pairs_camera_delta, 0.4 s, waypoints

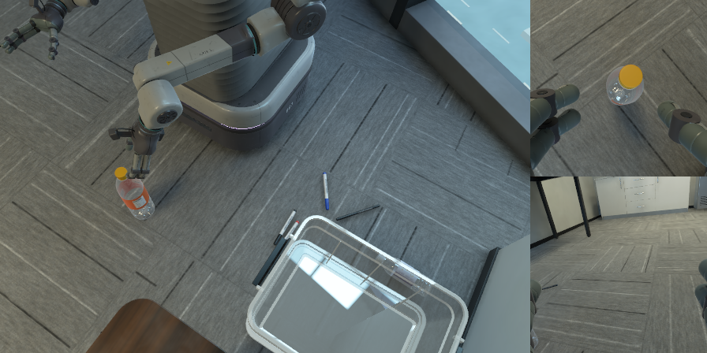R -679 -363 1172, -27 89 -38, -96 -22 16, 126, tips 0 -75 146, 12 74 147, -12 74 147. L -340 -43 1039, -50 48 72, -28 -88 40, 65, tips 0 42 146, 12 -40 147, -12 -40 147. Camera 1278, 4 -45 -89

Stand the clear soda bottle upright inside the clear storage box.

R: position x=+0 y=-1 z=+0 rotation rx=+0.0 ry=-0.1 rz=+0.1 | L: position x=-21 y=-1 z=+12 rotation rx=-0.5 ry=+3.0 rz=-2.7 grip=+1 thumb thumb_x=+0 thumb_y=+0 thumb_z=-1 index index_x=+0 index_y=+0 index_z=+0 middle middle_x=+0 middle_y=+0 middle_z=+0
